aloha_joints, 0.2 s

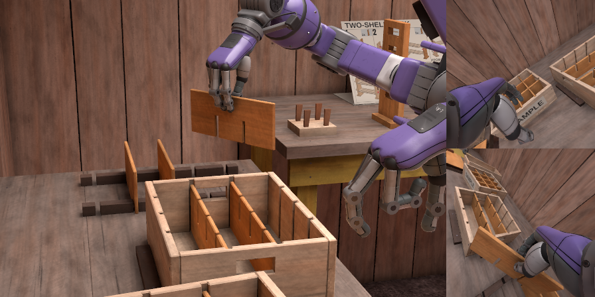R joints 143 74 -77 111 103 -77 3, 490 -258 215, 3 0 -100, 79 62 2, 2, tips 15 38 124, 24 55 125, 6 55 125, -10 42 56. L joints 150 95 -75 124 92 -87 32, 416 367 222, 6 -5 -100, -100 -2 -6, 64, tips 15 -7 125, 24 -85 126, 7 -86 125, -10 -40 66. Torso joints 272. Base. Camera 707 1003 506, -15 -95 -29, -99 16 0
[2.616, 1.656, -1.315, 2.168, 1.599, -1.518, 0.558, 0.66, 0.015, -0.007, 0.125, 0.024, -0.085, 0.126, 0.007, -0.086, 0.125, -0.010, -0.040, 0.066, 2.497, 1.284, -1.351, 1.940, 1.797, -1.343, 0.049, 0.02, 0.015, 0.038, 0.124, 0.024, 0.055, 0.125, 0.006, 0.055, 0.125, -0.010, 0.042, 0.056, 0.272, 0.000, 0.000, 0.000]

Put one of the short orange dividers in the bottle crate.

[2.616, 1.657, -1.315, 2.167, 1.600, -1.518, 0.557, 0.66, 0.015, -0.007, 0.125, 0.024, -0.086, 0.125, 0.007, -0.086, 0.125, -0.010, -0.040, 0.066, 2.500, 1.198, -1.385, 1.908, 1.859, -1.297, -0.063, 0.00, 0.017, 0.053, 0.118, 0.022, 0.046, 0.121, 0.006, 0.046, 0.121, -0.010, 0.042, 0.056, 0.271, 0.000, 0.000, 0.000]
